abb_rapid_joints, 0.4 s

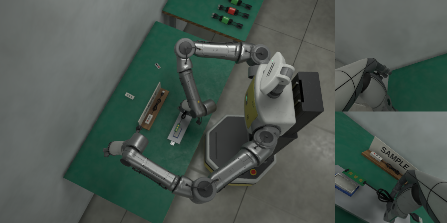R joints 97 24 -101 119 -120 95 -36, 455 -31 48, 4 -4 -100, 90 -43 5, 2, tips 18 37 122, 19 63 123, 7 48 68, -11 46 60. L joints 88 62 -69 70 -100 68 -151, 774 277 298, 0 0 -100, -100 0 0, 104, tips 9 10 133, 25 -112 135, 6 -113 135, -11 -113 131. Torso joints 674. Camera 505 637 1780, 3 -36 -93, -100 -4 -1
T_ROB_R: MoveAbsJ [97.0,24.4,-100.8,119.0,-120.0,94.6,-35.9], vmax, fine, tool0;
T_ROB_R: g_MoveTo 2.2;
T_ROB_R: Set_thumb [17.5,37.3,121.8];
T_ROB_R: Set_index [18.7,63.3,123.1];
T_ROB_R: Set_middle [7.1,48.2,67.8];
T_ROB_R: Set_ring [-10.8,46.2,60.2];
T_ROB_L: MoveAbsJ [88.5,61.9,-69.0,69.6,-99.7,67.9,-150.8], vmax, fine, tool0;
T_ROB_L: g_MoveTo 103.7;
T_ROB_L: Set_thumb [8.8,9.9,133.1];
T_ROB_L: Set_index [24.9,-112.5,134.8];
T_ROB_L: Set_middle [6.5,-112.6,135.3];
T_ROB_L: Set_ring [-11.4,-113.2,131.3];
Set_torso [673.8];

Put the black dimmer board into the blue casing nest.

T_ROB_R: MoveAbsJ [95.2,21.5,-101.7,116.4,-122.6,93.2,-36.4], vmax, fine, tool0;
T_ROB_R: g_MoveTo 0.0;
T_ROB_R: Set_thumb [17.5,46.1,119.0];
T_ROB_R: Set_index [19.7,56.3,120.1];
T_ROB_R: Set_middle [7.1,48.2,68.5];
T_ROB_R: Set_ring [-10.8,46.2,60.9];
T_ROB_L: MoveAbsJ [88.5,61.9,-69.0,69.7,-99.8,67.9,-150.7], vmax, fine, tool0;
